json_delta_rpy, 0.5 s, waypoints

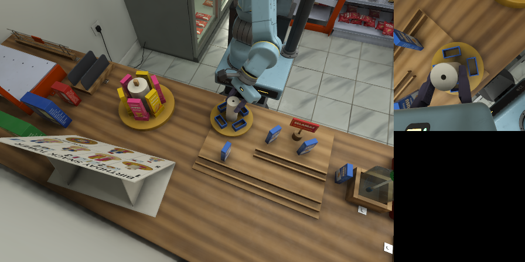R 428 46 960, 47 -35 -81, -60 -80 0, 41. Base. Camera 888 171 1604, -42 -25 -87, -40 91 -7

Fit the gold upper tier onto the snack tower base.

{"arm": {"position": {"x": 15.9, "y": -46.5, "z": 62.6}, "rotation": {"roll": -0.4, "pitch": -0.4, "yaw": -5.8}, "grip": 0.44}}
